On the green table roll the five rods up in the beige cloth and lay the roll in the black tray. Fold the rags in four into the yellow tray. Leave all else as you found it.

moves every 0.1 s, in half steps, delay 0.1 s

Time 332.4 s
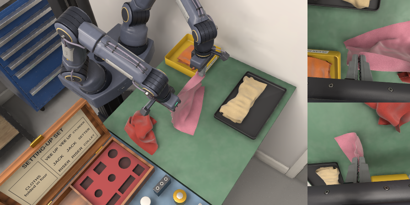C557 R488734395516597520422500562002e417644420 L523734434500600500437500422003e493649502

R471534525 L468534524
R470536523 L468536524
R470536523 L470536523
R471536522 L473536521
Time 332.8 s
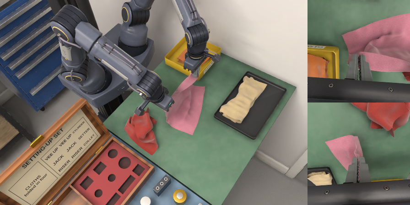C557 R482741400516597520422500562002e414643420 L516741439500600500438500422003e492648504

R475534520 L475534520
R480526514 L482526516
R487516510 L487516510
R492508507 L492506507
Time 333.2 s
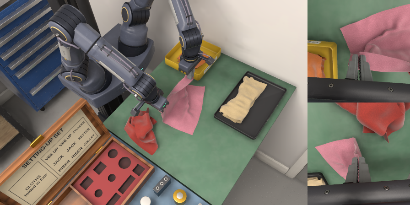C557 R477748403516597520422500562002e414642420 L512748442500600500437500422003e491647505

hold
L498498501
hold
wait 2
R502500496501496502500 L498502501500496500500
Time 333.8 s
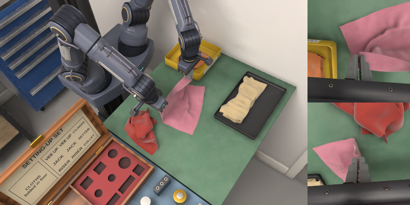C557 R477749404516597520422500562002e414642420 L511749443500600500437500422003e491647505

R509500492502492503500 L500504500500492500500
R517502485503486505500 L500510500500488500500
R523502479504482507500 L501514497500484500500
R528506474506478510500 L499518498500480500500
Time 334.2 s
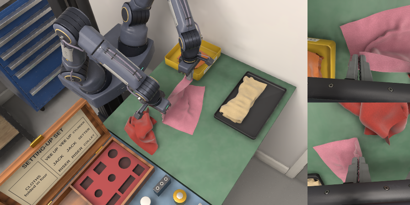C557 R479750402512597523417497556002e417644419 L511751443500600500442500418003e491647504

R531506474506476510500 L502518496500480500500
R532510476506476510500 L503518498500480500500
R534514479505478509500 L507518496500480500500
R535518481504480511500 L508520498499482498500
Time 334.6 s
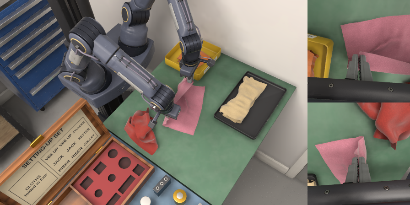C557 R486752396501596528410488542002e428651414 L512755442500600500455500411003e492649501

R535520484504480511500 L510518497499484498500
R533522485504480511500 L510518497500484500500
R531522486503482510500 L510518494500484500500
R529522487503486510500 L511520496500488500500
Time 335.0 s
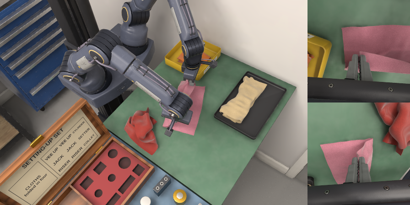C557 R493756393489595530406480528002e439661411 L514759441500600500465500406003e493650498

R529522490503490510500 L514518496500492500500
R525524492503494510500 L517518497
R522526494502496508500 L516516495
R519524493502498508500 L514516496
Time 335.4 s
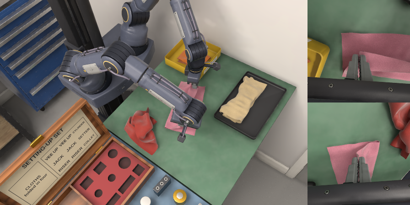C557 R499761390480593532406473522002e448672408 L517763440500600500470500405003e495653495

R517522494502498508500 L514514496
R514516496503498505500 L511510498
R508510498502498503500 L506506499
R503504498
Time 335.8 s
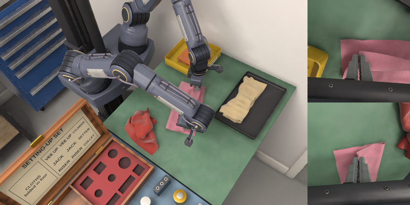C557 R503765389475591533407467519002e454683406 L520766439500600500470500405003e497655493

L500500500
hold
hold
R498500501
R500502500 L500500500500498500500
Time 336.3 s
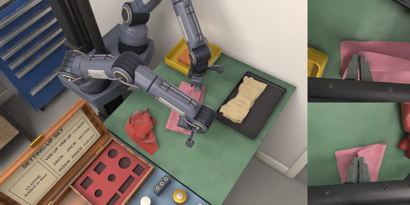C557 R503766389475591533408467519002e455684406 L521766438500600500470500405003e497656493

R504506500501498502500 L503504501
R509508499 L504506500500498500500
R511512498499496503500 L504508500500498500500
R510512497 L504506500
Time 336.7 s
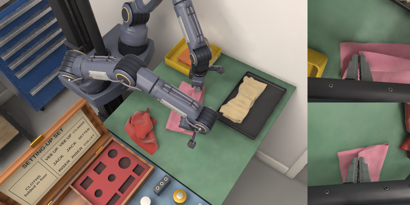C557 R505767388474590534408466518002e456687406 L522767438500600500471500404003e498656492

R511514496501496502500 L506508499499496498500
R511512496 L506508499
R511512498501498502500 L506506499500498500500
R509510499499498503500 L504504500500498500500
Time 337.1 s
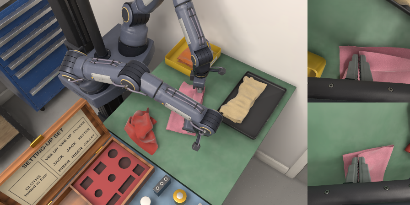C557 R508770387472590533408465516002e459694405 L523769438500600500473500404003e498657491

R504508500 L502504499
R502506499500498500500 L502504499500498500500
R500500500
hold
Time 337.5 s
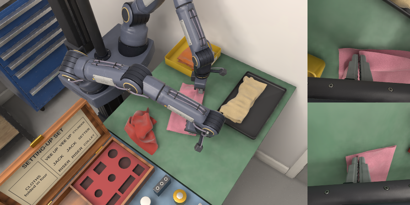C557 R509772387470590533408464515002e460699405 L524770437500600500474500403003e499658490

hold
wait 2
R498498501500500500510 L499498503500500500510
R498498501500500500505 L498498504500500500507
R498500501500500500507 L499498505500500500514
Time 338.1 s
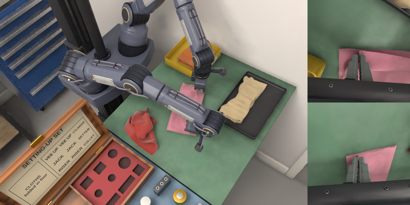C557 R509772387470590533408464515002e460699405 L524770438500600500474500404003e499658490

hold
R497498502500500500509 L500500504500500500517
hold
R498496501500500500510 L499498505500500500508
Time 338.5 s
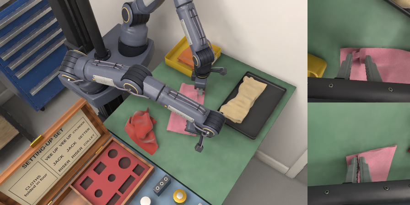C557 R509772387470590533408464515011e460699405 L524770438500600500474500404026e499658491

L499498505
R498498501500500500503
L499496503
R498494501498498497500 L499492505499500498510
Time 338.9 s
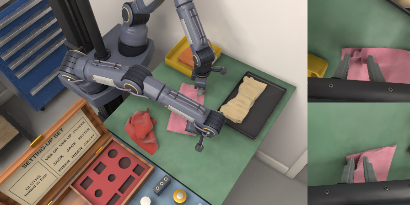C557 R509772387470590533408464515017e460699405 L524770439500600500474500404034e499658491

R499486498498498492500 L499482505
R499476498494496487506 L496472505500500500500
R501470497492494484500 L496462505
R501464497490492480500 L494454506
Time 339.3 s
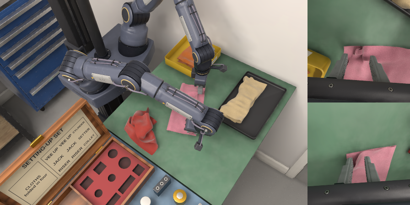C557 R510768386477593529405472513023e458690406 L524765440500600500474500404044e498655494

R501462495491494477500 L496450505
R501460495490494476500 L494450506
R501464495491494477500 L496454505
R502466496490494480507 L496458505
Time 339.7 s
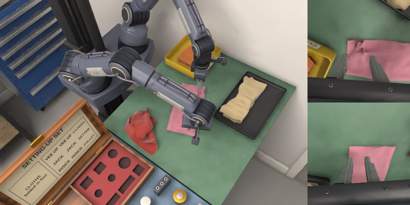C557 R510762385489597523402486511023e453679408 L524757441500600500474500404044e495652497

R502474496493494485500 L496468505
R501482497497496490500 L497478502
L498488501
hold
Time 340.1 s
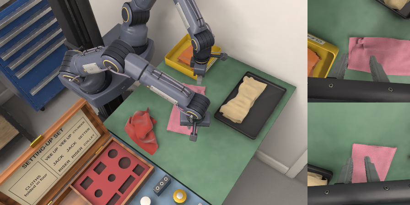C557 R511757384498598519400496508030e448671409 L523751441500600500474500404044e493650501

hold
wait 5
L497500499
R498498501499500498500
hold
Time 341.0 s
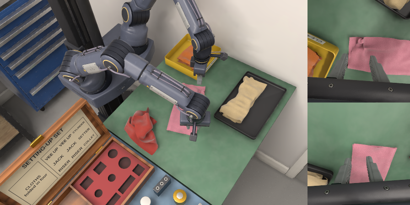C557 R511757384498598519400496508030e448671409 L523751441500600500474500404044e493650501

hold
R497498502
L498500501
R497498502500496500500 L499506498
R495500503499490498500 L499514494500500500484
R492500502498482497500 L500528488
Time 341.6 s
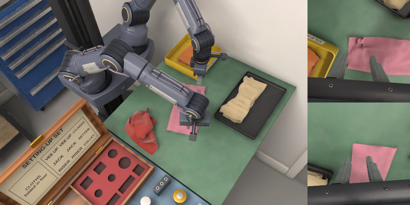C557 R511757384498598518400497506030e448670409 L523752441500600500474500404044e494650499

R489500504498474497500 L499540482502500499471
R487500506498468497500 L499548479
R485500507499466494504 L498550478502500499500
R487500506499466494500 L499546479
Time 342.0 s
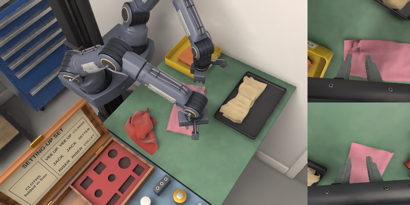C557 R509757385497599517401499490030e446669409 L523759438500600501474501404020e496654494

R487500506497466495500 L499544482502500499485
R485502507497466495500 L499536487
R486500508497466495500 L499530494
R485500507497468495500 L499522498
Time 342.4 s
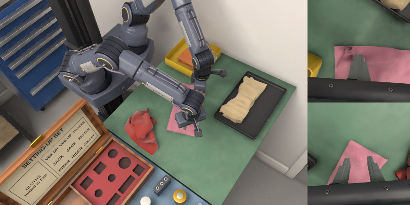C557 R507758386498599514406503466034e444666409 L523768434500600503474503404000e498659487

R488500507497466495504 L499520503
R487500506497466495500 L499516503
R487500506500466496500 L499516503
R487500506499468494500 L498512501
